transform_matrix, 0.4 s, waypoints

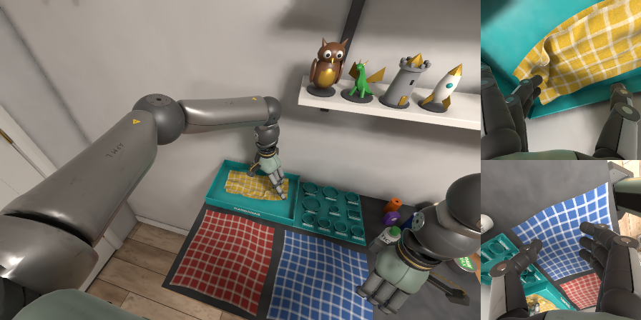R 373 -226 118, -3 0 -100, -93 37 3, 54, tips 0 -37 145, 23 35 147, 0 35 147, -23 35 147. L 657 88 52, 7 -8 -99, 50 87 -3, 102, tips 0 84 140, 23 -99 132, 0 -36 151, -23 -39 152. Base. Camera 135 24 650, 69 22 -69, 31 -95 0
right matrix: -0.369 -0.929 -0.026 0.373 -0.929 0.369 0.003 -0.226 0.006 0.025 -1.000 0.118; gripper: 0.054; thumb: 0.000 -0.037 0.145; index: 0.023 0.035 0.147; middle: 0.000 0.035 0.147; ring: -0.023 0.035 0.147
left matrix: -0.863 0.499 0.074 0.657 0.494 0.866 -0.079 0.088 -0.104 -0.032 -0.994 0.052; gripper: 0.102; thumb: 0.000 0.084 0.140; index: 0.023 -0.099 0.132; middle: 0.000 -0.036 0.151; ring: -0.023 -0.039 0.152
base: 0.000 0.000 0.000

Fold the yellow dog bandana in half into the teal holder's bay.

right matrix: -0.369 -0.929 -0.026 0.373 -0.929 0.369 0.004 -0.226 0.006 0.025 -1.000 0.118; gripper: 0.055; middle: 0.000 0.036 0.147
left matrix: -0.821 0.566 0.067 0.651 0.561 0.824 -0.082 0.069 -0.102 -0.030 -0.994 0.052; gripper: 0.093; thumb: 0.000 0.080 0.142; index: 0.023 -0.101 0.130; middle: 0.000 -0.031 0.150; ring: -0.023 -0.033 0.151
